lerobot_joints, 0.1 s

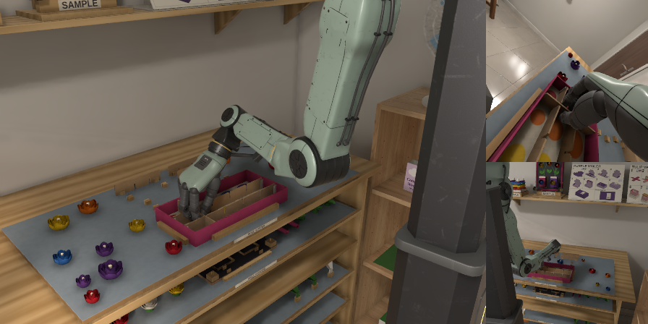R joints 21 7 85 41 -98 -104, 495 -18 893, 10 6 -99, 9 99 7, 1, tips 19 46 149, 31 66 150, 8 66 150, -13 52 67. Torso joints 824. Base. Camera -256 697 1506, 59 -70 -41, -77 -64 0
{"j1.pos": 21.2, "j2.pos": 7.2, "j3.pos": 85.0, "j4.pos": 41.0, "j5.pos": -98.0, "j6.pos": -103.9, "grip.pos": 1, "thumb_x.pos": 18.9, "thumb_y.pos": 46.2, "thumb_z.pos": 148.9, "index_x.pos": 30.8, "index_y.pos": 66.4, "index_z.pos": 150.0, "middle_x.pos": 7.8, "middle_y.pos": 66.1, "middle_z.pos": 150.0, "ring_x.pos": -13.5, "ring_y.pos": 52.1, "ring_z.pos": 67.1, "t1.pos": 823.9, "forward.pos": 0.0, "left.pos": 0.0, "turn_left.pos": 0.0}

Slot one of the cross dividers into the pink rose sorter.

{"j1.pos": 21.2, "j2.pos": 7.2, "j3.pos": 88.4, "j4.pos": 41.4, "j5.pos": -100.3, "j6.pos": -101.2, "grip.pos": 2, "thumb_x.pos": 18.9, "thumb_y.pos": 45.8, "thumb_z.pos": 148.9, "index_x.pos": 30.9, "index_y.pos": 67.1, "index_z.pos": 150.2, "middle_x.pos": 7.9, "middle_y.pos": 66.7, "middle_z.pos": 150.2, "ring_x.pos": -13.5, "ring_y.pos": 52.1, "ring_z.pos": 67.1, "t1.pos": 824.0, "forward.pos": 0.1, "left.pos": 0.0, "turn_left.pos": 0.0}
